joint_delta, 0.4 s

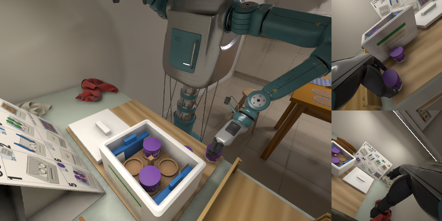R joints 129 22 -80 110 90 -99 88, 405 -38 495, 0 0 -100, 100 0 0, 96, tips 15 -12 123, 21 106 124, 4 106 125. L joints 72 91 -114 116 14 -22 85, 356 422 64, 1 -14 -99, -100 -9 0, 35, tips 15 -12 124, 16 -80 125, 7 -44 72. Torso joints 348. Camera 764 555 501, -57 -58 -59, -75 66 8

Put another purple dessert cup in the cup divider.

L538551605611678331429484t501486498i501514498m500500496
